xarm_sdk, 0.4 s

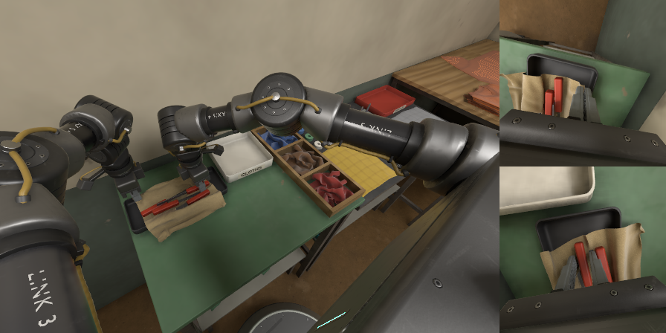R 605 12 22, 0 -9 -100, -100 2 0, 24. L 659 191 46, 0 0 -100, 100 -8 0, 2. Base. Camera 161 175 615, 52 -43 -74, -60 -80 5
right.set_servo_cartesian([604.9, 11.5, 22.0, -180.0, -5.2, -91.0])
right.set_gripper_position(185)
left.set_servo_cartesian([658.9, 191.4, 46.0, 179.8, 0.1, 85.6])
left.set_gripper_position(14)
base.move(0.0, 0.0, 0.0)

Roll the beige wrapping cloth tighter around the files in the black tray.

right.set_servo_cartesian([605.4, 11.0, 38.6, -180.1, -4.4, -91.0])
right.set_gripper_position(156)
left.set_gripper_position(27)
